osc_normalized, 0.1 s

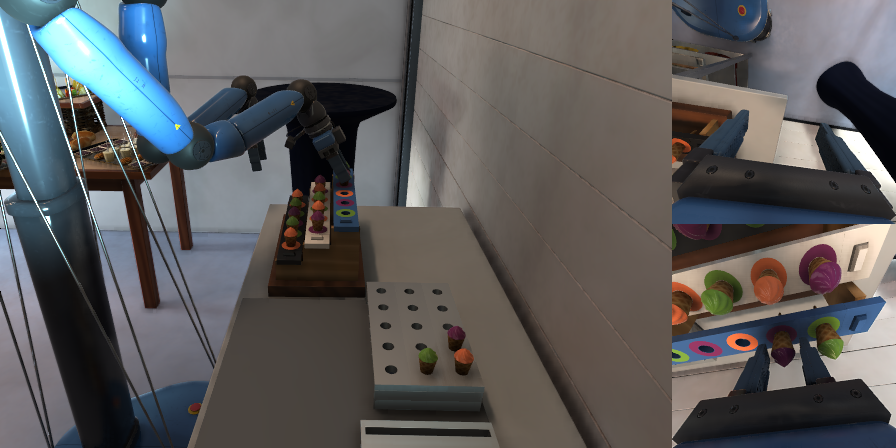R 544 182 207, 48 0 -88, 0 100 -1, 43. L 283 442 147, 15 1 -99, 0 100 1, 94. Base. Camera 531 -1005 638, 0 90 -44, 100 1 1

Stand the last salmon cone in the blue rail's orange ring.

[0.001, 0.000, 0.072, 0.000, 0.000, 0.000, 0.09, 0.000, 0.000, 0.000, 0.000, 0.000, 0.000, -1.00, 0.000, 0.000, 0.000]
